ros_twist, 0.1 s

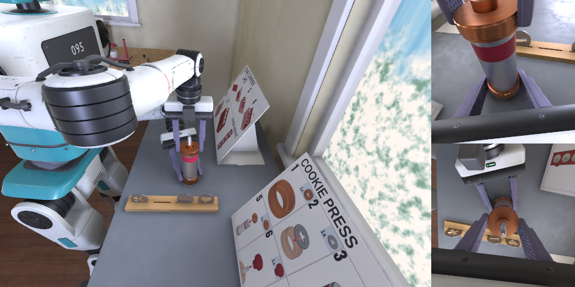R 421 -16 950, 0 0 -100, 99 13 0, 61. L 422 -17 820, 38 -73 -57, -89 -46 0, 61. Base. Camera 500 -526 1368, 1 79 -61, 100 4 6

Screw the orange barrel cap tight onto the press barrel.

right_twist: {linear: {x: 0.000, y: 0.000, z: 0.000}, angular: {x: 0.00, y: 0.00, z: 0.00}}
right_gripper: {position: 0.072}
left_twist: {linear: {x: 0.000, y: 0.000, z: 0.000}, angular: {x: 0.00, y: 0.00, z: 0.00}}
left_gripper: {position: 0.051}
cmd_vel: {linear: {x: 0.000, y: 0.000}, angular: {z: 0.00}}
